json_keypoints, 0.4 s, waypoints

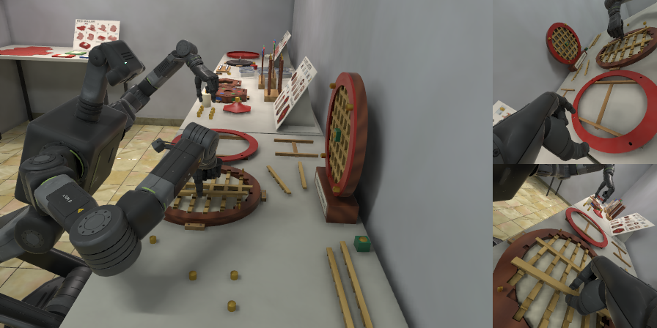R 455 -81 48, -1 5 -100, 0 100 5, 3, tips 15 30 125, 16 52 126, 6 45 63, -10 42 56, -22 42 51. L 402 477 153, 13 -12 -98, -75 64 -17, 41, tips 15 -8 124, 15 -85 126, 6 -44 74, -10 -40 66, -21 -39 60. Base. Camera 593 -975 547, -1 91 -42, 100 3 4
{"right": {"points": [456.8, -86.7, 168.2, 455.3, -92.4, 47.8, 455.4, -69.4, 48.9], "thumb": [15.0, 30.3, 124.9], "index": [16.5, 52.0, 125.6], "middle": [6.5, 44.6, 63.0], "ring": [-10.0, 42.2, 55.9], "little": [-21.9, 41.8, 50.6]}, "left": {"points": [385.9, 491.2, 271.6, 378.9, 496.6, 148.2, 424.3, 458.0, 158.8], "thumb": [15.4, -8.5, 124.4], "index": [14.9, -84.6, 125.8], "middle": [6.2, -43.7, 74.1], "ring": [-9.9, -40.1, 66.0], "little": [-21.0, -38.8, 59.6]}, "base": [0.0, 0.0, 0.000]}

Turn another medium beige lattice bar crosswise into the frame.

{"right": {"points": [456.8, -87.5, 165.2, 455.7, -90.8, 44.9, 455.8, -70.8, 46.0], "thumb": [18.0, 44.3, 120.9], "index": [17.5, 46.2, 122.7], "ring": [-10.1, 42.4, 55.8], "little": [-21.5, 41.8, 50.5]}, "left": {"points": [385.8, 491.7, 271.2, 378.8, 497.2, 147.8, 424.3, 458.5, 158.4], "thumb": [14.8, -8.5, 124.6], "index": [14.3, -84.1, 125.8], "middle": [6.2, -43.8, 74.1], "ring": [-10.8, -40.1, 66.0], "little": [-21.5, -38.9, 58.9]}}
